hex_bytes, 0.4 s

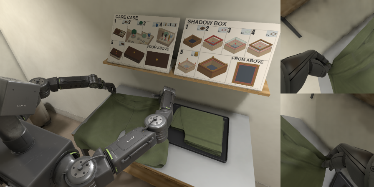R 110 697 831, -14 98 13, 11 -12 99, 0, tips 14 35 105, 19 45 106, 3 40 106, -10 38 102, -24 40 92. L -225 697 934, 20 98 1, -52 12 -84, 0, tips 18 -47 98, 18 -55 106, 4 -46 104, -11 -44 102, -23 -46 92. Base. Camera 782, -2 60 80, 100 3 0

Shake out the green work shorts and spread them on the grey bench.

7958FC97166678383DFFF80080080080080080080080080080080080080080080075C6FD96E97D79E856FFF800800800800800800800800800800800800800800800800800800
